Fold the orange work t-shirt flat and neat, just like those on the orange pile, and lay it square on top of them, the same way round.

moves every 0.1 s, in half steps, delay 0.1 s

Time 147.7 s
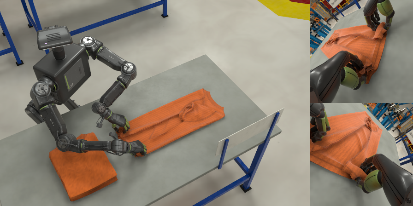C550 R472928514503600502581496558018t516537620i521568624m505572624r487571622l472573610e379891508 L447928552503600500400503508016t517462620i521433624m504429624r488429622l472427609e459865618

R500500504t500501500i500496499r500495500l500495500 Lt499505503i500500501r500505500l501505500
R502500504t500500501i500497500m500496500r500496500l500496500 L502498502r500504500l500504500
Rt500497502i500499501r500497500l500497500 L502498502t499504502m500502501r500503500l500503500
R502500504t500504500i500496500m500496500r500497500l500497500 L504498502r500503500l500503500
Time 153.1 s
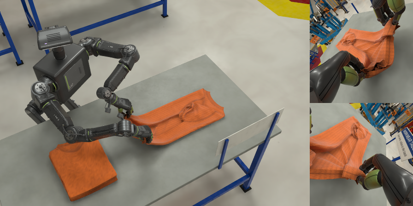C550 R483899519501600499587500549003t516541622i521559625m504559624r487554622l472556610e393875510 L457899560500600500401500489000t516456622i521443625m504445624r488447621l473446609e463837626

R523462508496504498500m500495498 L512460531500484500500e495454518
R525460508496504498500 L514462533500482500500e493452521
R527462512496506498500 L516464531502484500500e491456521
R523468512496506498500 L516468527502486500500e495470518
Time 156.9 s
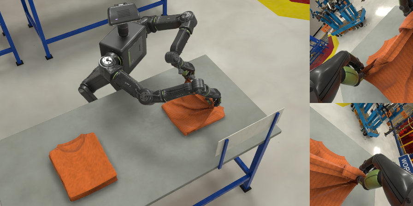C550 R580886571504600494590499543003t515541622i522559625m503559624r487554622l472556610e488864565 L549886620500600500405500469000t516456622i521443625m504445624r488447621l473446609e548822683

hold
hold
hold
hold
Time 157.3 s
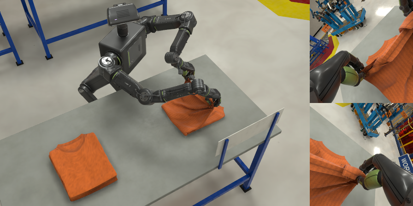C550 R580886571504600494590499543003t516541622i522559625m503559624r487554622l472556610e488864566 L549886620500600500405500469000t516456622i521443625m504445624r488447621l473446609e548823683

hold
R496498500
R494498500 L494498500 B501501500
R492498499 L492498499 B502503500
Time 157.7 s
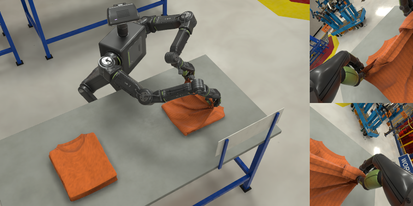C550 R580886571504600494590499543003t516541622i522559625m503559624r487554622l472556610e488864565 L549886620500600500405500469000t516456622i521443625m504445624r488447621l473446609e548823683

R490498497 L490498497 B503505500
R488498497 L488498497 B504506500
R484496495 L484498495 B504508499
R481496493 L481498493 B505509499
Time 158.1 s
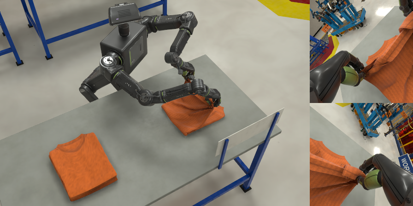C550 R580886571504600494590499543003t516541622i522559625m503559624r487554622l472556610e488865565 L549886620500600500405500469000t516456622i521443625m504445624r488447621l473446609e549823682

R479496491 L477498494 B506510500
R477498492 L477498492 B507511500
R475500488 L477498490 B507512499
R475498490 L475498488 B507513499
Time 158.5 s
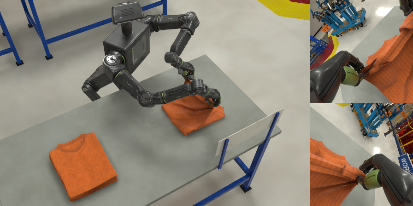C550 R580886571504600494591499542003t515541622i522559625m503559624r487554622l472556610e489868564 L549886620500600501405500469000t516456622i521443625m504445624r488447621l473446609e553822681

R473496490 L473498488 B508513500
R471496490 L471498488 B508513500
R471498486 L471498488 B508513499
R473498486 L471498488 B508514499
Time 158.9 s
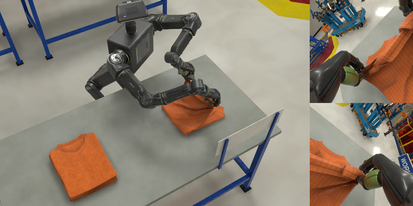C550 R579886571504600494591499542003t515541622i522559625m503559624r487554622l472556610e490870564 L549886620500600500405500469000t516456622i521443625m504445624r488447621l473446609e556823679

R473496488 L471498488 B508514500
R475498490 L475498490 B508513500
R475498490 L475498490 B508512499
R475498488 L475498490 B507512499
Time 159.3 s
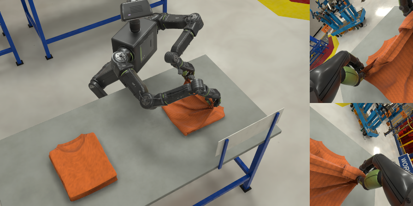C550 R580886571504600494591499542003t515541622i522559625m503559624r487554622l472556610e491871564 L549886620500600500405500469000t516456622i521443625m504445624r488447621l473446609e558823678

R477496490 L475498492 B506511500
R479496493 L479498493 B506510500
R482496497500498500500 L484498495 B505508499
R486498495 L486498495500498500500 B504507499
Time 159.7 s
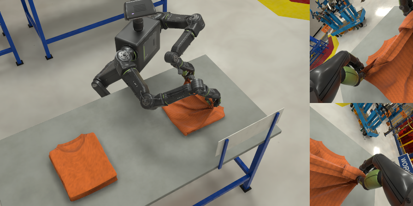C550 R579886571504600494591499542003t515541622i522559625m503559624r487554622l472556610e491873564 L549886620500600500405500469000t516456622i521443625m504445624r488447621l473446609e561823677

R488498495 L488498497 B503506500
R490498497 L490498499 B503505500
R494496500 L494498500
B501501500
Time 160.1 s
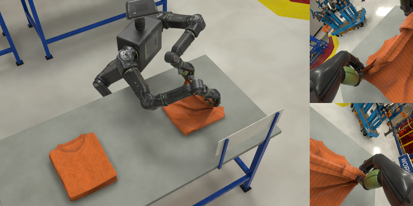C550 R580886571504600494590499543003t516541622i522559625m503559624r487554622l472556610e492873565 L549886620500600500405500469000t516456622i521443625m504445624r488447621l473446609e561823677

hold
hold
hold
hold
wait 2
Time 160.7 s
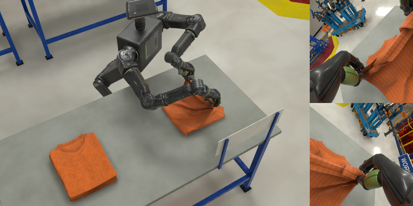C550 R580886571504600494590499543003t516541622i522559625m503559624r487554622l472556610e492873565 L549886620500600500405500469000t516456622i521443625m504445624r488447621l473446609e561823677

R500500504 L500502504
R502506504 L502506506
R506516506498500502500 L507514508498498502500
R509522509498498504500 L511522509498496504500
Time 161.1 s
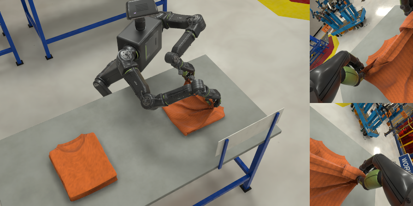C550 R580888571503600494590500543003t516541622i522559625m503559624r487554622l472556610e492874565 L550888621499600500405499468000t516456622i521443625m504445624r488447621l473446609e562824677

R513530511498498506500 L515532511498496506500e523534506
R517538513498500506500 L517538513496496506500e531550510
R521542515499498508500 L521542517496494506500
R521544515499498508500 L523546518496492506500e521524517
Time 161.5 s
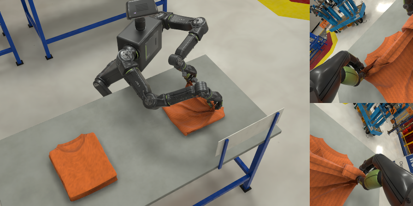C550 R583895573499600493590504543003t516541622i522559625m503559624r487554622l472556610e495875567 L553895623495600498406495465000t516456622i521443625m504445624r488447621l473446609e567830679

R521544515499498508500 L523546518496494506500e519518519
R519544515499498508500 L521544517496494506500
R521542515498498506500 L521542515496494506500
R519542513496498506500 L521542515497494508500
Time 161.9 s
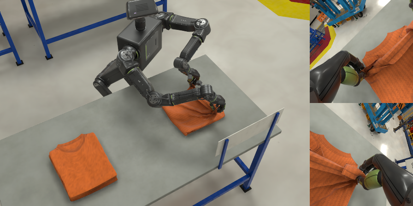C550 R588907576492599492589511545003t516541622i522559625m503558624r487554622l472556610e501877572 L559907626490599495409489460000t516456622i521443625m504445624r488447621l473446609e572837684

R517542513497498508500 L519540513497492508500
R515540511499500508500 L517540513496492506500
R513536509498500506500 L513536511496494506500
R509532507498498506500 L511532507496496506500
